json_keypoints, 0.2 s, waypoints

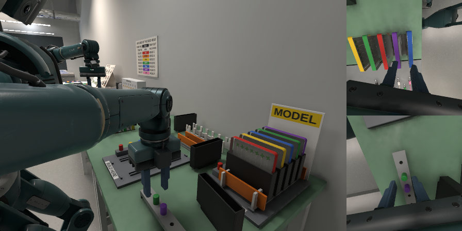R 312 -365 72, 0 0 -100, 100 0 0, 36. L 304 260 220, 0 0 -100, -95 31 1, 30. Base. Camera 149 -684 358, 53 80 -28, 84 -55 1
{"right": {"points": [312.4, -364.9, 192.3, 284.3, -365.1, 72.3, 340.6, -365.0, 72.3]}, "left": {"points": [304.4, 259.9, 340.4, 280.1, 268.1, 220.5, 327.5, 252.6, 220.2]}, "base": [0.0, 0.0, 0.000]}

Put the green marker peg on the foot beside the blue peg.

{"right": {"points": [313.7, -363.8, 171.2, 285.4, -364.1, 51.3, 341.7, -364.0, 51.2]}, "left": {"points": [304.7, 260.1, 340.4, 280.4, 268.3, 220.6, 327.8, 252.8, 220.3]}, "base": [-0.6, 0.2, 0.000]}
